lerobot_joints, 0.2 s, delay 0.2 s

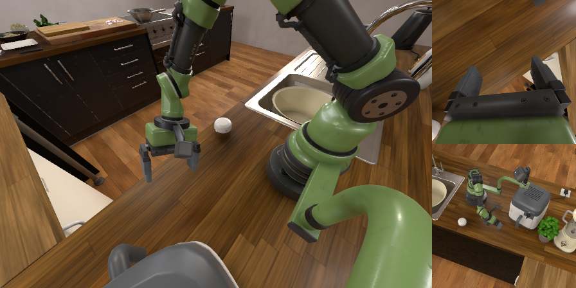R joints -33 49 103 43 42 -8, 240 258 107, -19 44 -88, 32 87 37, 94. Camera 50 322 402, 41 -49 -77, -76 -65 0
{"j1.pos": -33.1, "j2.pos": 48.6, "j3.pos": 102.8, "j4.pos": 42.9, "j5.pos": 42.1, "j6.pos": -8.0, "grip.pos": 100}

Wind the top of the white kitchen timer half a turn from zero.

{"j1.pos": -21.2, "j2.pos": 42.6, "j3.pos": 110.5, "j4.pos": 21.3, "j5.pos": 38.8, "j6.pos": -18.7, "grip.pos": 100}
